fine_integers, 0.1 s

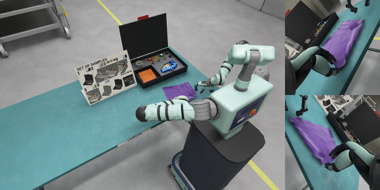R 338 -99 64, 4 4 -100, 94 35 5, 24, tips 13 21 104, 18 58 105, 3 58 105. L 323 124 40, 3 -4 -100, -94 34 -4, 21, tips 12 -22 104, 18 -56 105, 3 -56 105. Base. Camera -321 802 1180, 57 -34 -75, -52 -85 0
33765,-9875,6431,17879,25676,892,2407,1253,2104,10435,1759,5751,10536,323,5791,10512,32342,12398,3993,-17949,25734,-797,2139,1235,-2220,10432,1797,-5616,10522,332,-5622,10518,0,0,0

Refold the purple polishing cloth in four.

33828,-9989,7199,17777,25996,825,2384,1266,2079,10438,1753,5719,10534,328,5723,10508,32426,12414,4557,-17672,26050,-808,2179,1246,-2151,10434,1792,-5556,10521,335,-5634,10514,-12,3,0
